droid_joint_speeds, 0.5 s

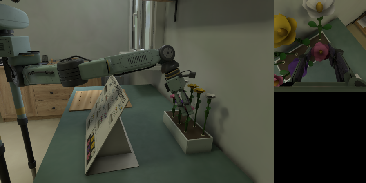R joints 52 98 -84 61 -105 78 46, 924 -300 172, 39 -27 -88, -58 -82 -1, 48. Torso joints 612. Base. Camera 566 -929 465, 20 93 -31, 98 -21 2

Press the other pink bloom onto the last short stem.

[0.01, 0.05, 0.03, -0.02, 0.03, 0.04, -0.03, 0.67, 0.000, 0.000, 0.000, 0.000]
